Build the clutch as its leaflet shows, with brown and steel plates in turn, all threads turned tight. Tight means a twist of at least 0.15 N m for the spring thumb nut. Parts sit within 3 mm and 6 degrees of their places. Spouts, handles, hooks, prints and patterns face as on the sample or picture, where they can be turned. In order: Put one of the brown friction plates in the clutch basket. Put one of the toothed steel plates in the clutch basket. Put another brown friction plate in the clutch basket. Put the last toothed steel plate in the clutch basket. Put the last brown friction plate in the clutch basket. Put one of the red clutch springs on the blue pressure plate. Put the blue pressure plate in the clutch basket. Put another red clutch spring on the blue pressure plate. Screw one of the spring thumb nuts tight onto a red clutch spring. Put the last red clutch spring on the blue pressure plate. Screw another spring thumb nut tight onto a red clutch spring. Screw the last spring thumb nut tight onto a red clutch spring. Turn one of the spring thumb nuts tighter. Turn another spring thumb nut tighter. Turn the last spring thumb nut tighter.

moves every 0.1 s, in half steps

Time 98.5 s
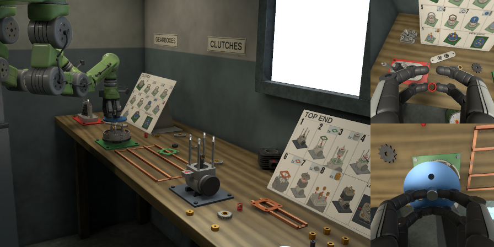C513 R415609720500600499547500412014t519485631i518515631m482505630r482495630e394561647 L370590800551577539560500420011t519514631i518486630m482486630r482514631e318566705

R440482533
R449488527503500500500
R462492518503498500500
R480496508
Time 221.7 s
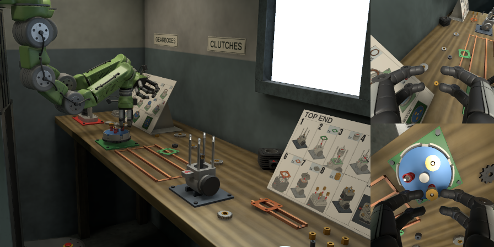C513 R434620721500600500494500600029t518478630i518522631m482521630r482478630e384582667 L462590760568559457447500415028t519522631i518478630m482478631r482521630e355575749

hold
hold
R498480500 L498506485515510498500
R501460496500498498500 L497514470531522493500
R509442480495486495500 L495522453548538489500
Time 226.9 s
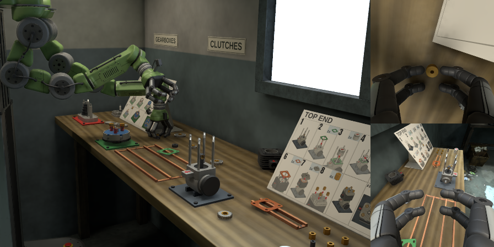C513 R487573639559559444431500428029t518478631i518522631m482521630r482478630e382563650 L470641747500600500570500572024t519520630i518479630m482480630r482520630e393571742

Lt500496500i500504500m500505500r500495500
Li500504500m500504500r500495500
Lt500501500i500504500m500504500
Lt500503500i500499500m500504500r500496500
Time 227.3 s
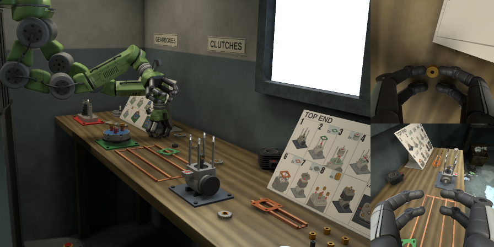C513 R487573639559559444431500428029t518478631i518522631m482521630r482478630e382563650 L470641747500600500570500572019t519517630i518482630m482485630r482514630e393571742

Lm500504500r500495500
Lm500504500
Lm500504500r500496500
Lm500504501r500496501
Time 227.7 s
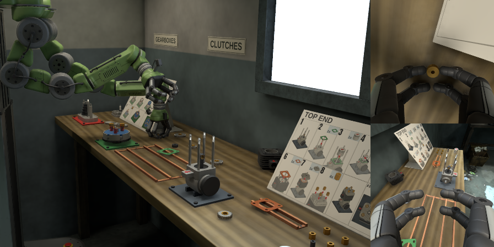C513 R487573639559559444431500428029t518478631i518522631m482521630r482478630e382563650 L470641747500600500570500572022t519520630i518482630m482490630r482509630e393571742

Lm500504501r500496501
Lm500504500r500496500
Lt500496499i500503499m500502498r500498498
Lt500491497i500509496m500507495r500493495
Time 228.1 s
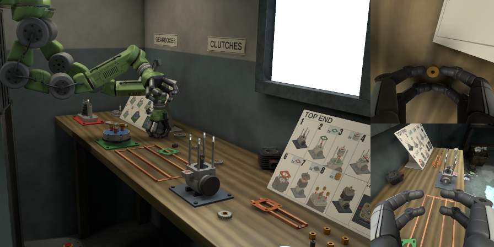C513 R487573639559559444431500428029t518478631i518522631m482521630r482478630e382563650 L470641747500600500570500572022t519519630i518482630m482493630r482506630e393571742

Lt500488496i500514494m500512492r500488492
Lt500490496i500514493m500513492r500487492
Lt500494497i500510496m500509495r500491495
Lt500495498i500509496m500508496r500492496
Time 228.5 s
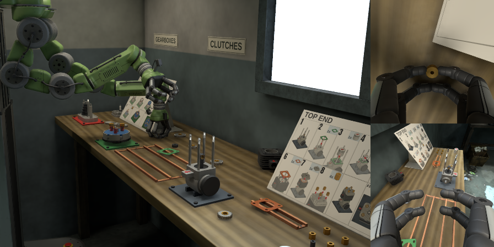C513 R487573639559559444431500428029t518478631i518522631m482521630r482478630e382563650 L470641747500600500570500572016t519515630i518483630m482494629r482505629e393571742

Lt500496499i500507498m500506498r500494498
hold
R499498496 L498498500m500506497r500494497
R508498477500498500500 L498490500t500495498i500508497m500507496r500493496
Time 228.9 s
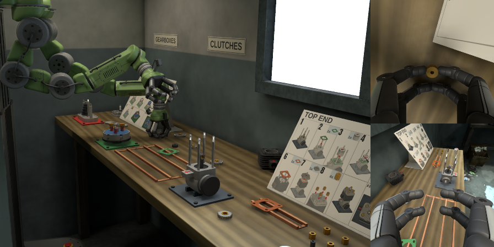C513 R487572639558559444431500428029t518478631i518522631m482521630r482478630e382563650 L470641747500600500570500572016t519516630i518483630m482494630r482505630e393571742

R517498455500496500500e505500495 L498476500t500496498i500507497m500506497r500494497e502502500
R521498439502494500500e510510484 L497450497e500498500
R523498433502494499500 L492430492e495492497
R518496443500496498500 L469422468500504500500m500507496r500494496e478500488
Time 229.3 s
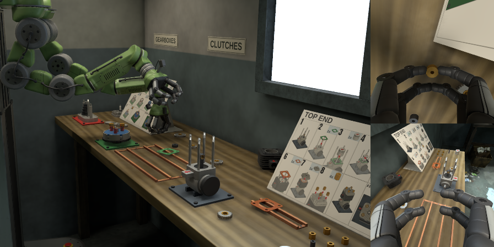C513 R492572628560559447433500425029t518478631i518522631m482521630r482478630e383564647 L470632747501600500570500572016t519516631i518483630m482494630r482505630e392571742

R512498460 L442430443500506502500t500494497i500509496m500508495r500492495
R505500481498498500500 L424436424500508502500t500493496i500510495m500509494r500491494
L418440414500510502500i500512494m500511493r500489493
L415442411500510502500t500492495i500513493m500512492r500488492
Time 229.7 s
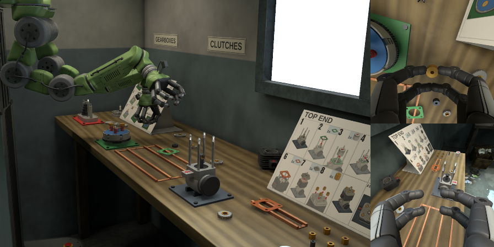C513 R494573622561559447434500424029t518478631i518522631m482521630r482478630e384564646 L456619732501600500574499568016t519515630i518483630m482494630r482505630e380574736

L414446413500510502500t500491494i500515492m500513491r500487491
R498498501 L411458416499510504500
L412472421499510504500
L415490434497510503500t499491495
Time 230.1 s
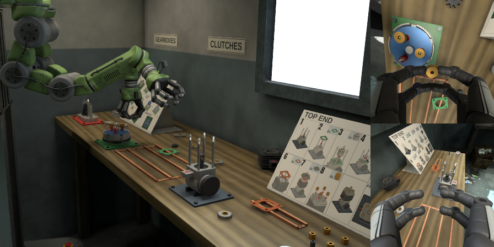C513 R494572623561559447434500424029t518478631i518522631m482521630r482478630e384564646 L439610715501600500578499563016t519515630i518483630m482494630r482505630e367572731

L425502446498508501500
L442510461500506502500
L457510473500504502500
L476508488t501492496i500513494m500511493r500489493
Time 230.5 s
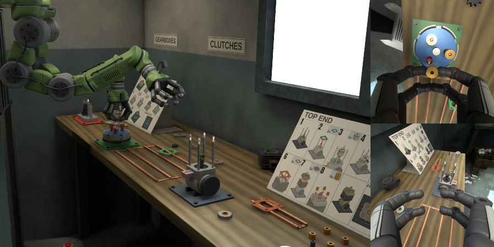C513 R493572623561559447434500424029t518478631i518522631m482521630r482478630e384564646 L426611706501600500581499559016t518515630i518483630m482494630r482505630e357573731

Lt501495497i500508496m500507496r500493496
L498500500t500496498i500507497m500506497r500494497
hold
hold
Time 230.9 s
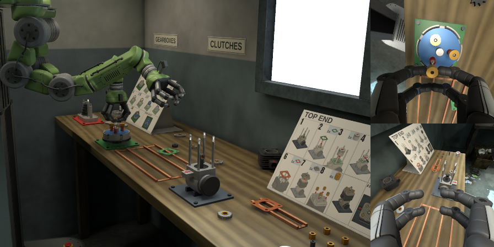C513 R494573623561559447434500424029t518478631i518522631m482521630r482478630e384564646 L426612706500600500581500559016t518516631i518483630m482494630r482505630e357573731

hold
L495514505
L494528507e493512504
L495530505e491510504
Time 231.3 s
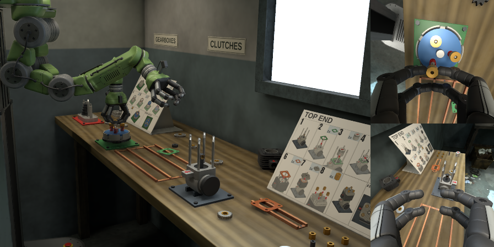C513 R494572623561559447434500424029t518478631i518522631m482521630r482478630e384564646 L425614706500600500581500559016t518516631i518483630m482494630r482505630e356574732

L497524503
L498518501
L498514500
L498508500
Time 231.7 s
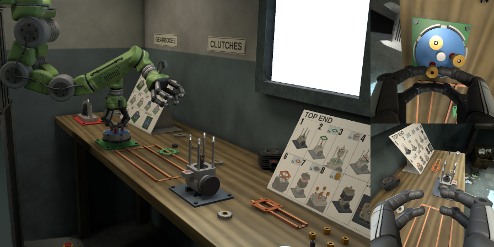C513 R494572623561559447434500424029t518478631i518522631m482521630r482478630e384564646 L425619707500600500581500559016t518516631i518483630m482494630r482505630e355576732

hold
Lt500495497i500508496m500507495r500493495
Lt500494497i500509496m500509495r500491495
L496500501500504500500t500492496i500511494m500511493r500489493
L494500499500528500500t501491495i500513493m500512492r500488492
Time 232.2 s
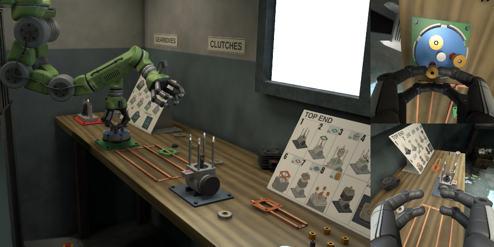C513 R494573623561559447434500424029t518478631i518522631m482521630r482478630e384564646 L425619707500600500582500558016t518516630i518484630m482494630r482505630e355576732

L490500498500552498500i500514493m500513491r500487491
L488500497500566498500
L488500497500568500500
L488500499500568500500t499491495
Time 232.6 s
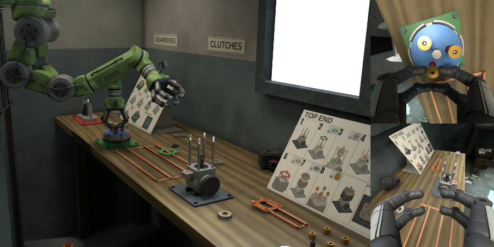C513 R494573623561559447434500424029t518478631i518522631m482521630r482478630e384564646 L423619706500600500598500520015t519516630i518484630m482494630r482505630e354578732

L487500501500568500500
Re502502500 L489500502500568500500e491498502
L489500502500568500500e493496504
L489500503500568500500e493498504
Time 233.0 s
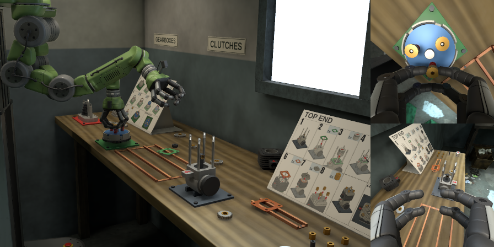C513 R494572623561559447434500424029t518478631i518522631m482521630r482478630e384564646 L422619706500600500596500471016t518516630i518484630m482494630r482505630e353578732

Re502502500 L489500503500564500500t500492496i500512494m500512493r500488493e491500504
L491500502500540500500t500490495i500513493m500513491r500487491
hold
L496500499498502500500
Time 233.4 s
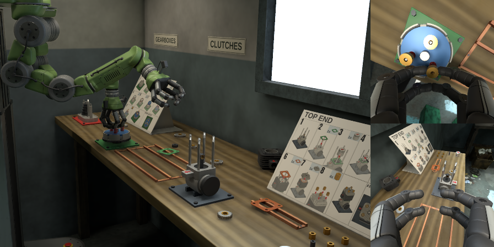C513 R494573623561559447434500424029t518478631i518522631m482521630r482478630e384565646 L421619707500600501583500444016t518516630i518484630m482494630r482505630e351578733

hold
hold
Lt500493496i500511495m500510494r500490494
Lt500498499i500504499m500504498r500496498
Lt500501500i500499500m500499500r500501500
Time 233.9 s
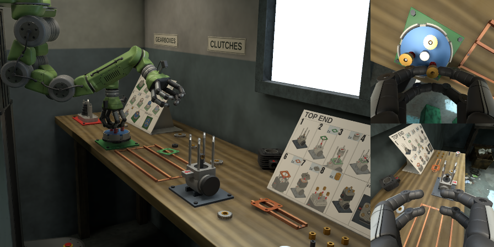C513 R494572623561559447434500424029t518478631i518522631m482521630r482478630e384565646 L421619707500600500582500443016t518516630i518484630m482494630r482505630e351578733

Lt500501500
Lt500502500i500498500m500498500r500502500
Lt500502500i500498500m500498500r500502500
Lt500505500i500494500m500493500r500507500
Lt500507501i500493500m500488500r500513500
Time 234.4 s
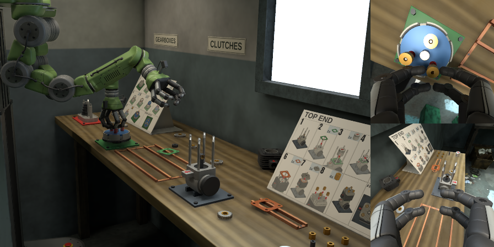C513 R494572623561559447434500424029t518478631i518522631m482521630r482478630e384565646 L420619706500600500583500444026t518521630i518479630m482489630r482511630e351578733

Lt500504500i500495500
Lt500499500i500499500
Li500503500
Lm500498500
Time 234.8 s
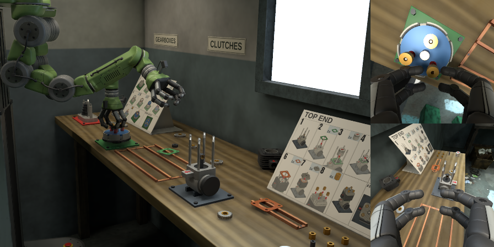C513 R494572623561559447434500424029t518478631i518522631m482521630r482478630e384565646 L420619706500600500583500444028t518522630i518477630m482480630r482520630e351578733

Lr500501500
hold
hold
L499498485t501495500i500504500m500505500r500495500
L499498471500496500500
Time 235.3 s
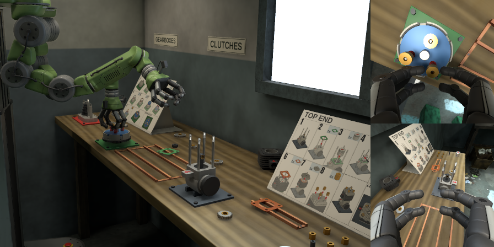C513 R494572623561559447434500424029t518478631i518522631m482521630r482478630e384565646 L420619705500600500583500444025t518520630i518480630m482479630r482520630e352578733

L504498466500476500500i500504500
L512498470500452498500t500497500i500501500m500505500r500495500
L517498480500440498500i500500499m500505500r500495500
L515500489500436500500t500497500i500498500m500505500r500495500
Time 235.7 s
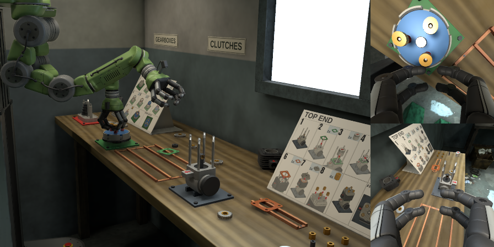C513 R494572623561559447434500424029t518478631i518522631m482521630r482478630e384565646 L423619699500600500595500469019t519515631i518481631m482486630r482514631e355576730

L514500495500436500500t500497500m500505500r500495500
L516500502500438500500t500497500m500505500r500495500
L536500513498440500500t500497500m500505500r500495500
L552500525498446500500t500496500m500505500r500495500
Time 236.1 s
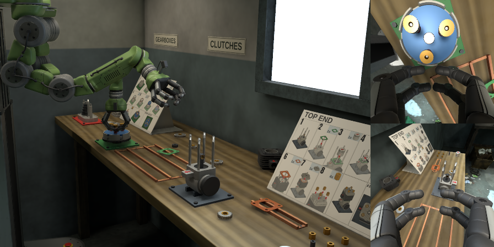C513 R493572623561559447434500424029t518478631i518522631m482521630r482478630e384565646 L427620700500600500599500514017t519512631i518479631m482491630r482508631e358573729

L542500531500464498500t500496500m500505500r500496500
L514500526500484498500t500496500
L481500510500510498500t500496500
L458498494500532500500t500496500
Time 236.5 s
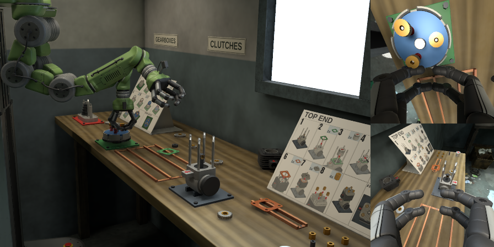C513 R494573622561559447434500424029t518478631i518522631m482521630r482478630e384565646 L432620703500600500596500528011t519507631i518480631m482494632r482507632e361573730

L443500490502542500500t500499498i500504498m500506496r500494496
L439500495500544500500t500493494i500514493m500516489r500484489
L439500504500544500500t500487489i500524486m500525480r500474480
L442500509500544500500t500485488i500524484m500528476r500472476
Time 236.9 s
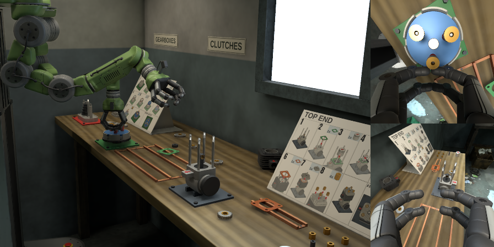C513 R493572622561559447434500424029t518478631i518522631m482521630r482478630e384565646 L422620701500600499600500499000t519504629i518492625m482495631r482506631e352575732

L444500519502544500500t500484487i500518488m500529474r500471474
L449500523500540500500t500483487i500519487m500529474r500470474
L471500509500518502500t500484488
L498502489500494502500i500520486
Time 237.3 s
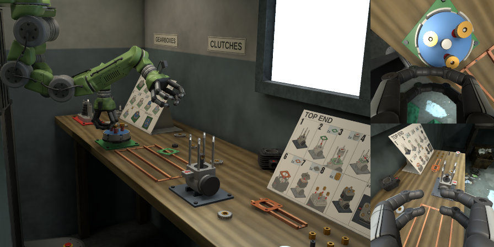C513 R493573622561559447434500424029t518478631i518522631m482521630r482478630e384565646 L413620703501600500597499474000t519501627i518491626m482495630r482505630e345576735

L541502477500466502500i500521485
L574500477500444500500r500471474
L592498496500430500500t500490492i500516489m500524479r500475479
L589498516500430498500t500494494i500511493m500519484r500481484
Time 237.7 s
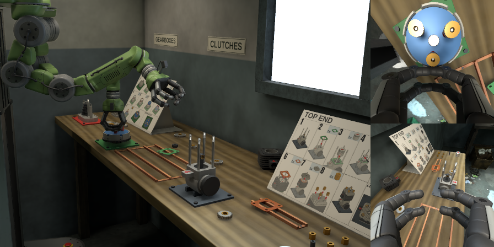C513 R494572623561559447435500424029t518478631i518522631m482521630r482478630e384565646 L423620700499600500600501502000t519500627i518491626m482495630r482505630e357573730

L557498528500452498500t500498497i500505496m500514489r500486489
L518498527t499501500i500499500m500507494r500493494
L481498512499508498500t499505502i500492503m500501498r500499498
L458498496500530498500t500505502i500492504m500500499r500500499
